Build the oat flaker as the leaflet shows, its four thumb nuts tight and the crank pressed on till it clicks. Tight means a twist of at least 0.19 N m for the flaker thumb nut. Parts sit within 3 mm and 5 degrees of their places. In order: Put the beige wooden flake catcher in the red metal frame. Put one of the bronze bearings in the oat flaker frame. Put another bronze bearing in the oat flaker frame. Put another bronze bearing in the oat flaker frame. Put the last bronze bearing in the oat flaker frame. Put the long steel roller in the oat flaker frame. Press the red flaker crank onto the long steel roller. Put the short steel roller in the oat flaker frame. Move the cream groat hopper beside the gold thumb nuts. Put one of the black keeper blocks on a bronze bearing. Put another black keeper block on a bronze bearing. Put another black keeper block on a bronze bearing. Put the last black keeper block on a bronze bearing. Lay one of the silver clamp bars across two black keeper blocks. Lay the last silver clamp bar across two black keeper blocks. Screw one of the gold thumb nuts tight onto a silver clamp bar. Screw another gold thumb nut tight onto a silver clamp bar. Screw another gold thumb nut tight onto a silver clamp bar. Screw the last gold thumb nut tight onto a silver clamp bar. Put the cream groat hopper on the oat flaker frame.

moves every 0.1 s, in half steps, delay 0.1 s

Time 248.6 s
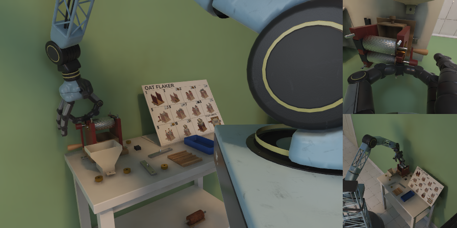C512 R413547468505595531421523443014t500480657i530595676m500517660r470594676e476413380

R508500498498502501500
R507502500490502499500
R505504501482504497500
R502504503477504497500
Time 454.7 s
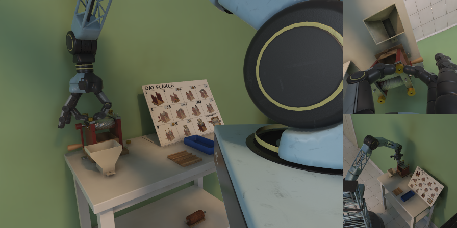C512 R423544455500600501401500487016t500478657i530598676m500518660r470594676e488408386

R500500500
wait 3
R502498499t500514492i500499500m500476485
Rt500507497m500488495
Rt500499500i500501500m500499500
Ri500501500m500499500
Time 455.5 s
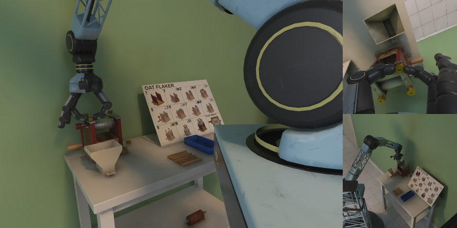C512 R423544455500600501401501484018t500477658i530597676m500519660r470594676e488408386

Rm500500499
R500500500500500500500t500499499m500500499
Rt500498500i500501499m500501499r500502499
Rt500494500i500506497m500506499r500507497
Rt500493501i500515491m500507499r500515492
Rt500495501i500520487m500506500r500522487
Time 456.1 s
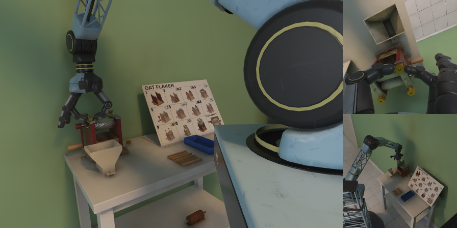C512 R423544455500600500401500484029t500472657i530604673m500524660r470601673e488408386

R500496500t500499500i500518487m500502500r500519488
R500482500t500501500i500512490r500515489
R502464499i500508494r500509493
R521448497502506499500
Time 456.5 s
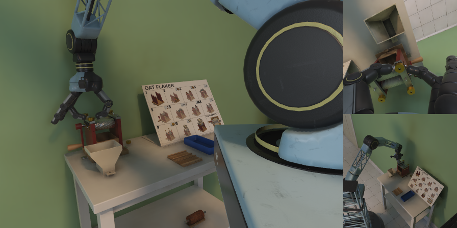C512 R423541455500600501401500484032t500471658i530620660m500527660r470620661e489406385

R545438496506512499500t500501500i500503497r500504497
R578440502511522498500t500502500i500501500m500498500r500501500
R601452509516532495500t500501500i500501499m500500501r500501500
R613468525517538490500t500501500i500500501m500498500r500499501
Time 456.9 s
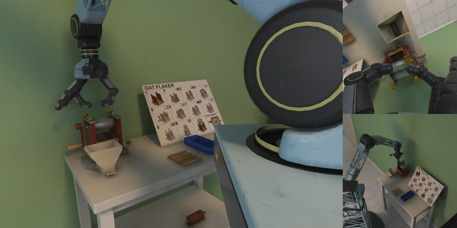C512 R439528456502600508400502501030t500472658i530624657m500526660r470625657e498396375

R613482539519542489500i500501500m500500501
R607504557518546487500
R598526569518546484500
R579552576516544483500
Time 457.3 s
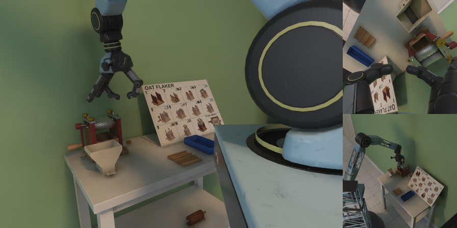C512 R460527465513598517405507531030t500472658i530624657m500526661r470625657e498394372

R561572578513540483500
R544592574512530486500m500500499
R530608561510520489500
R520614544506510494500
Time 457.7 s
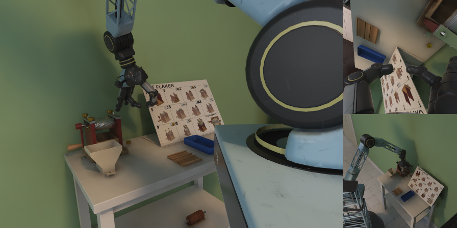C512 R473546482529593520419513557030t500472658i530623658m500525660r470624657e484409384

R511612530
R504592519
R500568507
R500540500
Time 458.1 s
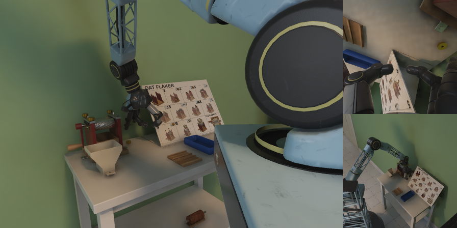C512 R475565487531593520420514558030t500472658i530623658m500526660r470624657e478421393

R500518500
R500506500500500500500
hold
R500502500
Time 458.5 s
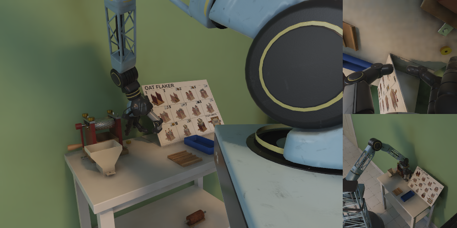C512 R475569487531593521420514558030t500472658i530623658m500526660r470624657e477423394

hold
hold
hold
R500504500
R502510499
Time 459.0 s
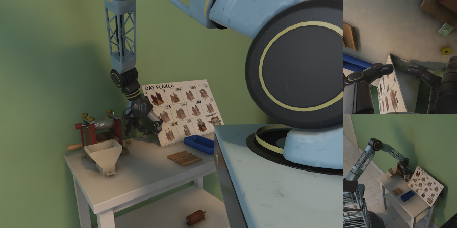C512 R475569487531593521420514558030t500472658i530623658m500526660r470624657e477423394

R502512499
R502510499
R502510499
R503512501
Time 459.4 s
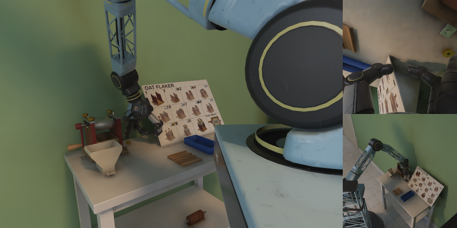C512 R476571487531593521420514558030t500472658i530623658m500526660r470624657e476424395

R501512502
R500510500
R499510498
R499510498
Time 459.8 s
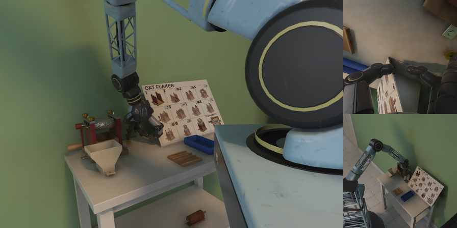C512 R476574487531593521420514558030t500472658i530623658m500526660r470624657e476426395

R500510500
R500510500
R500500500i500502498
R500496500
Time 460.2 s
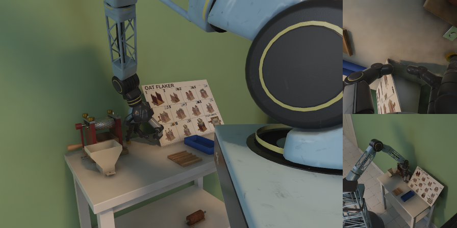C512 R476575487530593521420513558030t500472658i530624657m500526660r470624657e476426396

hold
Ri500499501
Ri500498501
hold
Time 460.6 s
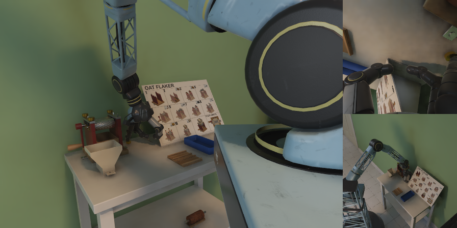C512 R475575487530593521420513558030t500472658i530624658m500526660r470624657e475426396

Ri500500499
Ri500501498
R500502500499500498500
Ri500503498
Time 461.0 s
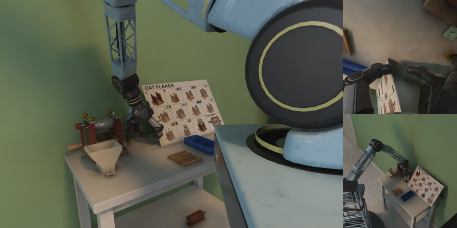C512 R475575487531593521420514558030t500472658i530624656m500526660r470624657e475427396

R500502500i500504497
hold
Ri500498502
hold
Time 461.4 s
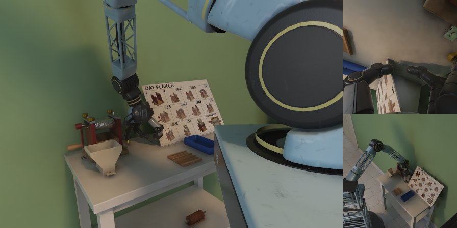C512 R476575487531593521420514558030t500472658i530627654m500526660r470624657e475427396

hold
Ri500497503
R506502491i500496503
R512502481i500496504
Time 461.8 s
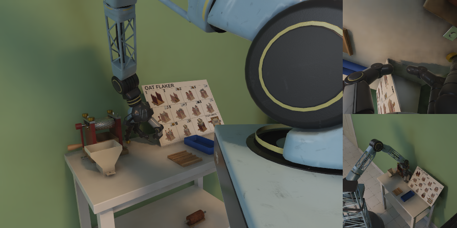C512 R476575487531593521420514558030t500472658i530626656m500526660r470624657e475426396

R516500476
R518500475i500496504
R518502475
R518502475i500498502
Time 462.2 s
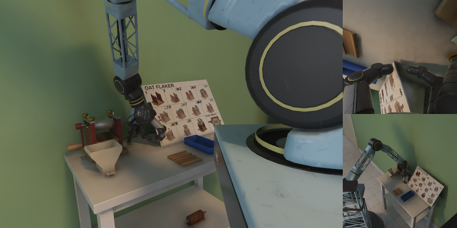C512 R480575481530593521420513558030t500472658i530626656m500526660r470624657e476423393

R518502475
R518502475
R516500476
R516500476499500498500i500501499
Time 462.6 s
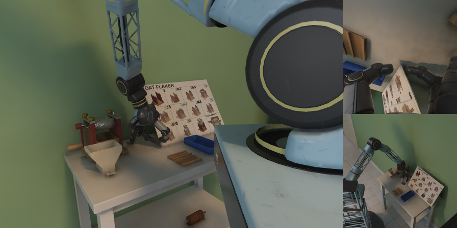C512 R484576475531593521420514558030t500472658i530624658m500526660r470624657e476421391

R511500484
R506500494
R502500499
Ri500502498
hold
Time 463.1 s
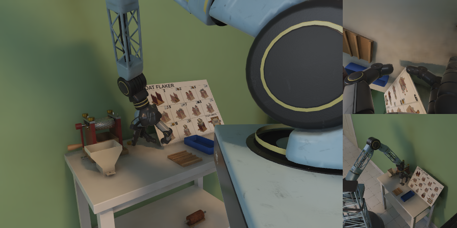C512 R485576474531593520420514558030t500472658i530623659m500526660r470624657e476420390

R500492500
R500482500
R500470500
R500462500
R500470500
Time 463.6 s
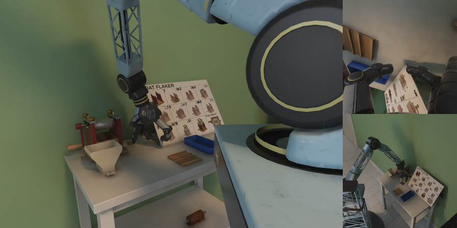C512 R485570474531593520420514558030t500472658i530623659m500526660r470624657e478416387

hold
hold
R500500500
hold
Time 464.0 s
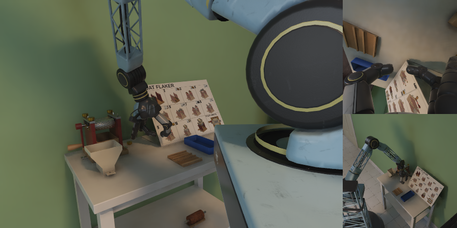C512 R485568474531593520420514558030t500472658i530623659m500526660r470624657e479415387

R502492496500496500500t500498500m500501500
R505474490499486503500
R509452480499474503500
R516434469498462504500
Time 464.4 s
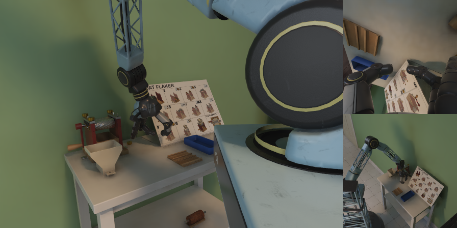C512 R485564472529593522415514552032t500471658i530623659m500526660r470624657e484409383

R518430461496450505500
R519430458496444505500
R517436459495444503500
R512444462493446504500
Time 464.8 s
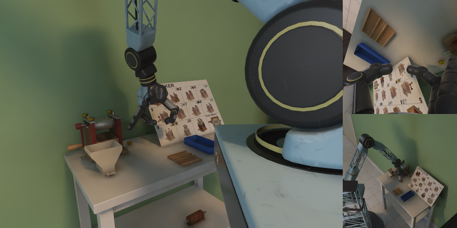C512 R489550464516594529402512516033t500471658i530623659m500526660r470624657e503393374

R506450468493448504500
R489466478492446502500
R470484493492444502500
R461510512491446501500
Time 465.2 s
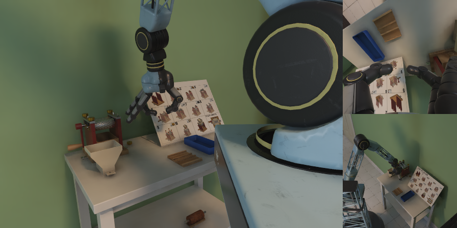C512 R488541458502596528404510474033t500470658i530623659m500526660r470624657e520386371

R461528524491446501500
R462538530491444501500
R466538532492444502500
R467540534494444501500
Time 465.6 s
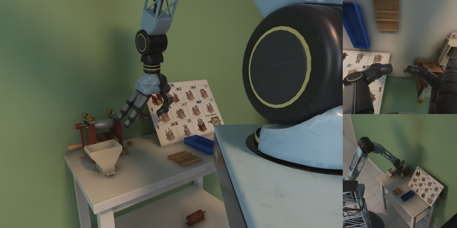C512 R479546463493598521424508436033t500470658i530623659m500526660r470624657e527393386

R466542537493444500500
R466544537495442499500
R466546537495442499500
R463548539495444496500
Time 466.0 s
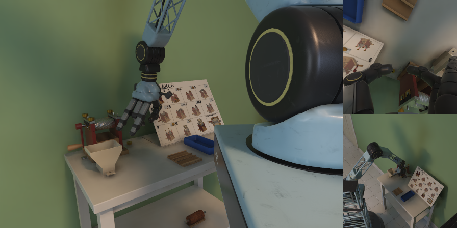C512 R471557471487599510464504407033t500470658i530623659m500526660r470624657e533405404

R460552543495444496500
R459556544496446498500
R461558544498448497500
R465550535498460497500
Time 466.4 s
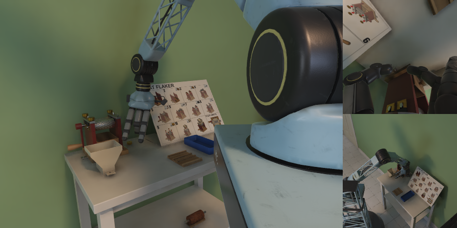C512 R462569481488599500506501400033t500470658i530623659m500526660r470624657e533423421

R473540525501474497500
R483522515502486499500
R492508507
R498502501501498502500
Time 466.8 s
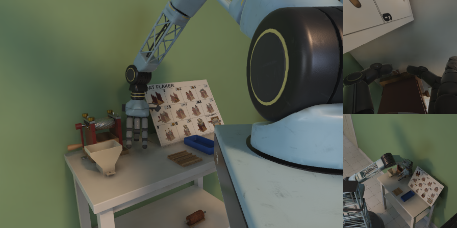C512 R458575484490599498519500402033t500470658i530623659m500526660r470624657e531431426

R500500500
hold
R500500500
hold
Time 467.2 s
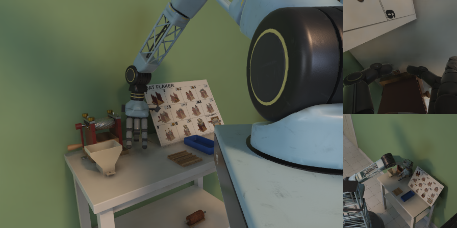C512 R458575485489599499519501402033t500470658i530623659m500526660r470624657e531431427

hold
R497488499501490495500
R495476499502482492500
R490470499502478492500
R492472498502476492500
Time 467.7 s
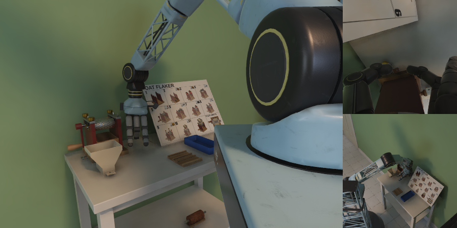C512 R457571484494600499530501405033t500470658i530623659m500526660r470624657e529430425

R490476499502476492500
R487476501504476491500
R484478505505476492500
R484480508503476493500
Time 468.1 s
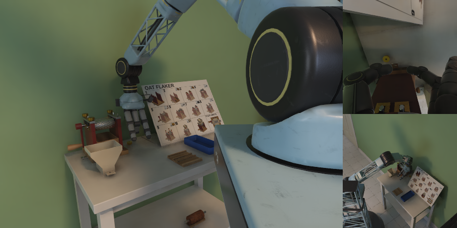C512 R455566485500600501548501412033t500470658i530623659m500526660r470624657e526429424

R482484509503476493500
R478488511504476495500
R478492513504476495500
R480496517502476496500
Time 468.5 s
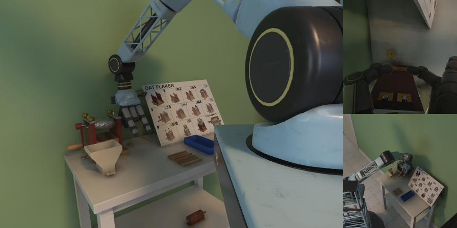C512 R450563488504600504565500424033t500470658i530623659m500526660r470624657e523430424

R477502521500478500500
R481510523499482503500
R489518525498488504500e515542528
R498528524496494505500e529552536
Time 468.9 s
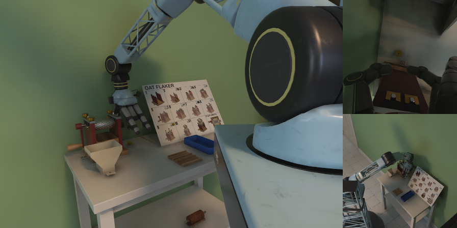C512 R447565492503600503574500432033t500470658i530623659m500526660r470624657e523437429

R505534520496498505500e525546529
R507536512498502504500
R505532504
R504526500501504502500
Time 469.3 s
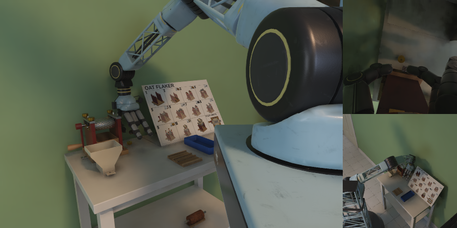C512 R448573495500600500573500432033t500470658i530623659m500526660r470624657e526445433

R503520498
R503514498502502499500
R502508499
hold
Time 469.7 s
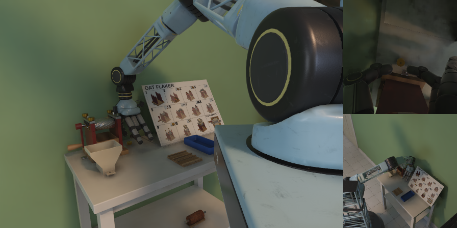C512 R448576495501600501572500431033t500470658i530623659m500526660r470624657e525446434

hold
R504512500500496500500
R505524501500492500500
R505530501
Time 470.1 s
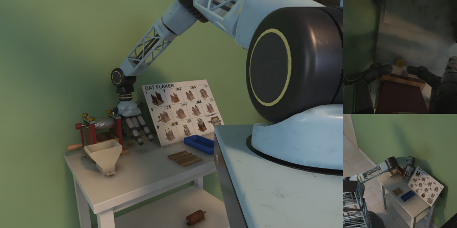C512 R449579495501600501574500433033t500470658i530623659m500526660r470624657e526448434

R502528499
R499522498
R500516500t500503500i500502498m500499500
R500510500t500506500m500495500
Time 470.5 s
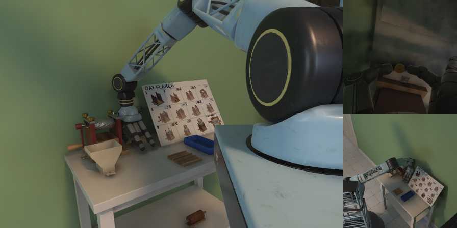C512 R449584495501600501575500434031t500471658i530622659m500526660r470624657e525450435

R500506500
Rm500495500
Rt500503500m500495500
Rm500495500
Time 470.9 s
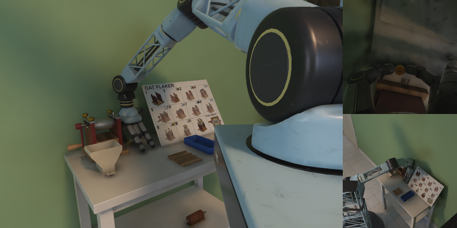C512 R449584495500600501575500434021t500475658i530622660m500520660r470624657e525451436

Rt500498500m500499500
Rt500500498i500501499m500497498r500499501
Rt500503498i500498502m500494497r500495504
Rt500505497i500493505m500493496r500491508
Rt500504498i500491507m500494497
Rt500505498i500491507m500493497r500492506
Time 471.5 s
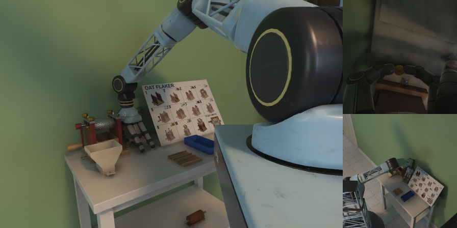C512 R449584495501600501575500434019t500476657i530617664m500519659r470619662e525451436

Ri500492506r500492506
R498502501r500492506
R498496501m500492497r500492506
R497488499503500505500
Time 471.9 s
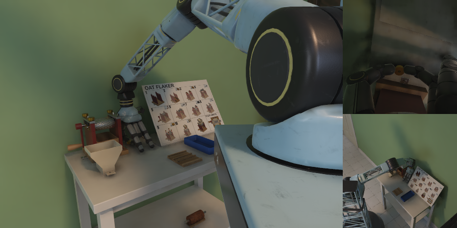C512 R449583495502600500575499433018t500477657i530612668m500519659r470613667e524451435

R495480499
R493470500502502503500
R494462501499504503500t500504499i500499500m500495498
R494460501t500502500i500502499m500497499r500501499
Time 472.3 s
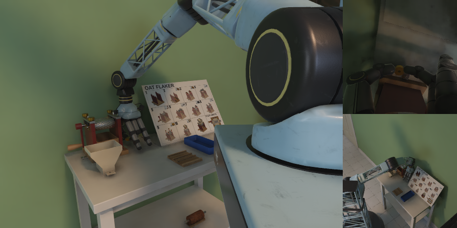C512 R448577495500600501574501432018t500477657i530606671m500518659r470608670e526447434

R496462500499500503500i500505497r500503498
R493462497501498502500i500508495
R494462494502498499500r500502499
R493464488502498496500i500504497r500502498
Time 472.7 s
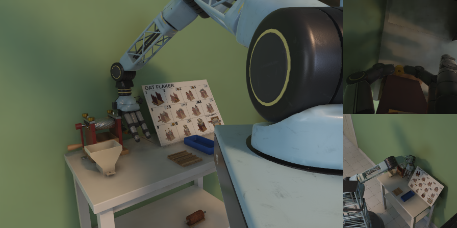C512 R447569495499600501574502433019t500476658i530611668m500519660r470611668e526442432

R498468480504502495500
R503468475504508495500
R510468473502512496500r500497502
R512466474500516500500t500503499m500496498r500495503
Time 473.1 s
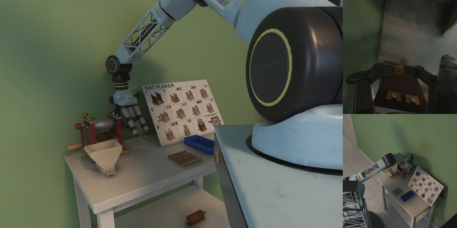C512 R448561489502600504570501428019t500476658i530611669m500519660r470611668e525434427

R516454476497518502500t500504499i500502499m500495498r500494504e524462481
R516442476497522502500t500504498i500500499m500494497r500494504e527460479
R517432478497526502500t500504498i500499501m500493497r500493504e525454471
R514428480496530505500t500505498i500497502m500492497
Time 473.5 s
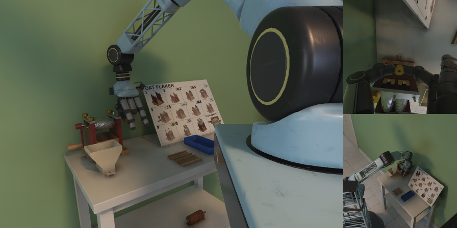C512 R451548484500600502555502417019t500477658i530610668m500519660r470603673e530424422

R508446490497534502500i500493504m500491496r500496502
R503470498498538501500i500495503r500496502
R496484498498546501500t500506498i500496502r500496502
R500482496500556500500i500496502r500496502
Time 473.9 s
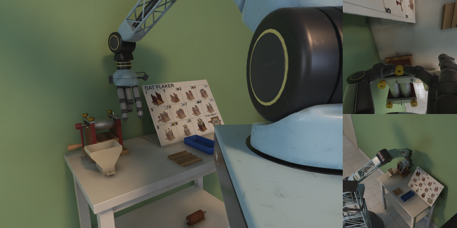C512 R451542483499600502531502405018t500477658i530605672m500518660r470599675e530418416

R500480496499560498500
R498484497499560498500t500505498i500496502r500497501
R498484497500558500500i500496502
R499486494500558500500
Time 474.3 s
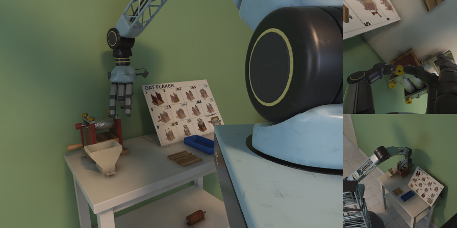C512 R451538482500600502479502402018t500477658i530599675m500518660r470595676e525414412

R496486493500560500500i500497501r500499500
R496488493500560500500
R498488492500560500500i500497501
R498488492500560500500
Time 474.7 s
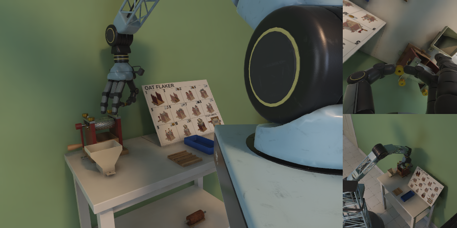C512 R451535481501600501437501422018t500477658i530596676m500518660r470594676e520410407

R497490490500560500500
R497492490500560500500
R497490490500560500500e485490483
R495490491500558500500
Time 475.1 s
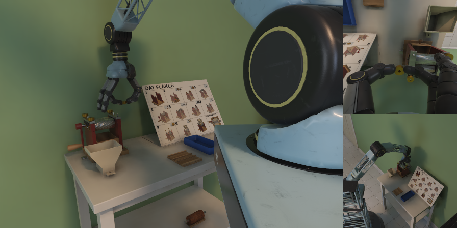C512 R450533479501600501409501459018t500477658i530595676m500518660r470594676e516407402

R497492490500560500500
R494494490500560500500
R496494489500560500500
R496494489500560500500
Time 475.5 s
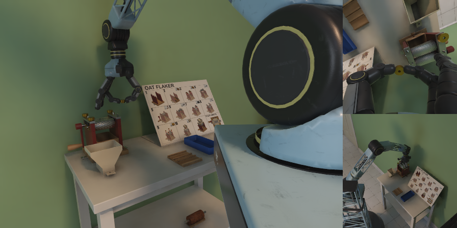C512 R449532477501600501400501498018t500477658i530595676m500518660r470594676e511406398

R494494490500560500500
R494496490500560500500
R494498490499558498500
R494498487499558498500
